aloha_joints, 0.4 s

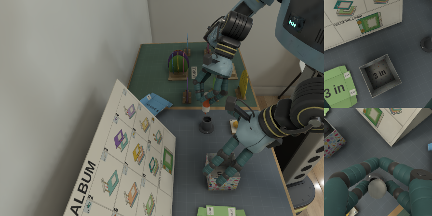R joints 33 20 -54 130 23 -99 127, 409 12 152, 49 31 -82, 53 -85 0, 0, tips 19 -4 131, 19 8 131, -19 17 131, -19 -19 131. L joints 9 53 -7 135 63 -82 93, 439 200 173, 44 -37 -82, -65 -76 0, 112, tips 19 94 113, 19 -93 114, -19 -93 114, -19 93 114. Torso joints 697. Base. Camera 612 460 600, -10 -70 -71, -97 22 -8
[0.157, 0.933, -0.123, 2.355, 1.094, -1.434, 1.625, 1.00, 0.019, 0.094, 0.113, 0.019, -0.093, 0.114, -0.019, -0.093, 0.114, -0.019, 0.093, 0.114, 0.574, 0.345, -0.942, 2.274, 0.401, -1.720, 2.219, 0.00, 0.019, -0.004, 0.131, 0.019, 0.008, 0.131, -0.019, 0.017, 0.131, -0.019, -0.019, 0.131, 0.697, 0.000, 0.000, 0.000]

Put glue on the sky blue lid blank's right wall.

[0.156, 0.933, -0.123, 2.356, 1.093, -1.434, 1.625, 1.00, 0.019, 0.094, 0.113, 0.019, -0.094, 0.113, -0.019, -0.094, 0.113, -0.019, 0.094, 0.113, 0.581, 0.481, -0.699, 2.307, 0.551, -1.772, 2.173, 0.00, 0.019, -0.002, 0.129, 0.019, 0.004, 0.129, -0.019, 0.012, 0.129, -0.019, -0.013, 0.129, 0.697, 0.000, 0.000, 0.000]
